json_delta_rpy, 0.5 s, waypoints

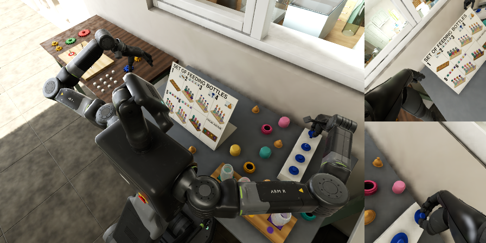R 637 -375 110, 0 1 -100, 94 34 0, 11, tips 15 31 124, 23 58 125, 6 55 125, -10 40 60, -21 39 54. L 331 433 293, 0 -1 -100, -94 34 0, 96, tips 15 12 123, 21 -106 124, 4 -106 125, -13 -107 122, -28 -104 102. Base. Camera -105 -338 974, 38 45 -81, 67 -74 -10

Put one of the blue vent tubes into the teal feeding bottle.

{"right": {"position": {"x": -80.9, "y": 37.6, "z": 81.6}, "rotation": {"roll": -0.2, "pitch": -0.2, "yaw": 15.9}, "grip": 0.00, "thumb": {"thumb_x": 0.0, "thumb_y": 11.0, "thumb_z": -3.0}, "index": {"index_x": -0.8, "index_y": -4.1, "index_z": -1.2}, "middle": {"middle_x": -0.4, "middle_y": -5.7, "middle_z": -2.7}, "ring": {"ring_x": 0.1, "ring_y": 1.7, "ring_z": -3.5}, "little": {"little_x": -0.1, "little_y": 1.0, "little_z": -2.1}}, "left": {"position": {"x": -0.5, "y": 0.2, "z": 0.1}}}
